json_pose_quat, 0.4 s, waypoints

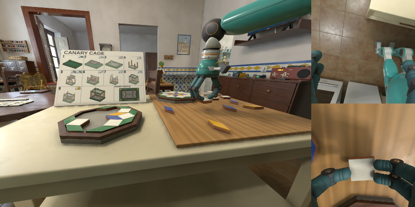R 522 -347 50, 1 0 -100, 0 100 0, 32, tips 0 -26 130, 12 23 131, -12 22 131. L 289 356 268, 0 0 -100, 0 -100 0, 126, tips 0 75 145, 12 -74 147, -12 -74 147. Base. Head -19 16. Camera 181 -30 155, 91 -31 -27, -32 -95 0
{"right": {"position": [0.522, -0.347, 0.050], "rotation": [0.005, 0.000, 1.000, 0.001], "gripper": 0.032, "thumb": [0.000, -0.026, 0.130], "index": [0.012, 0.023, 0.131], "middle": [-0.012, 0.022, 0.131]}, "left": {"position": [0.289, 0.356, 0.268], "rotation": [0.002, 1.000, 0.000, -0.002], "gripper": 0.126, "thumb": [0.000, 0.075, 0.145], "index": [0.012, -0.074, 0.147], "middle": [-0.012, -0.074, 0.147]}, "base": [0.000, 0.000, 0.000], "head": [-0.325, 0.278]}

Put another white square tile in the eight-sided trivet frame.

{"right": {"position": [0.502, -0.182, 0.049], "rotation": [0.002, -0.078, 0.997, 0.007], "gripper": 0.017, "thumb": [0.000, -0.020, 0.127], "index": [0.012, 0.018, 0.129], "middle": [-0.012, 0.017, 0.129]}, "head": [-0.323, 0.278]}
